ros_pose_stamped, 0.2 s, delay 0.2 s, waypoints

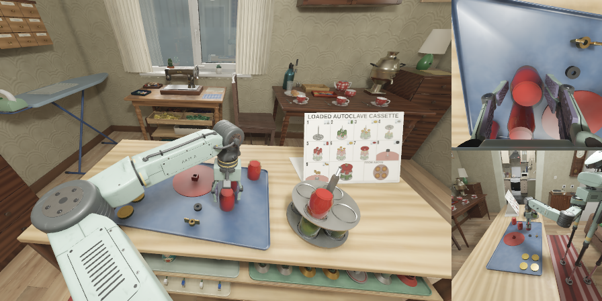R 678 33 65, 0 0 -100, -3 100 0, 68. Base. Camera 244 6 559, 82 6 -57, 7 -100 0
pose: {position: {x: 0.6779, y: 0.0327, z: 0.0649}, orientation: {x: -0.016, y: 1.000, z: 0.001, w: 0.000}}
gripper: {position: 0.0677}
base: {forward: 0.0000, left: 0.0000, turn_left: 0.000}

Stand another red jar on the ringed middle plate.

pose: {position: {x: 0.6781, y: 0.0329, z: 0.0601}, orientation: {x: -0.012, y: 1.000, z: -0.001, w: -0.002}}
gripper: {position: 0.0277}
base: {forward: -0.0005, left: -0.0003, turn_left: 0.000}
